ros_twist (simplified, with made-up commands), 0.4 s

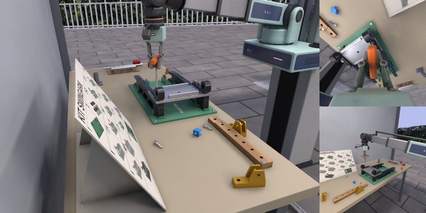R 757 182 1010, -1 -2 -100, 86 -51 0, 16. Base. Camera 1010 989 1237, -28 -86 -43, -95 32 -3

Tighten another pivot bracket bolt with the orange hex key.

twist: {linear: {x: 0.003, y: -0.006, z: 0.000}, angular: {x: 0.00, y: 0.00, z: -2.01}}
gripper: {position: 0.000}
cmd_vel: {linear: {x: 0.000, y: 0.000}, angular: {z: 0.000}}
